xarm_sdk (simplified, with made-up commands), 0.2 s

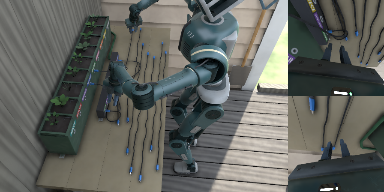R 480 -466 894, 14 -27 -95, 88 48 -1, 26. L 487 230 940, 16 27 -95, -91 42 -4, 26. Base. Camera 214 1028 1961, 8 -64 -76, -99 -12 -1
right.set_servo_cartesian([480.0, -466.2, 894.2, -179.5, 17.7, 118.9])
right.set_gripper_position(203)
left.set_servo_cartesian([486.9, 229.6, 940.4, -177.6, 18.0, -113.9])
left.set_gripper_position(197)
base.move(0.0, 0.0, 0.0)

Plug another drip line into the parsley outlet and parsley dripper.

right.set_servo_cartesian([482.2, -508.3, 888.7, -179.3, 18.2, 109.5])
left.set_servo_cartesian([480.5, 241.1, 920.3, -178.1, 18.1, -104.1])
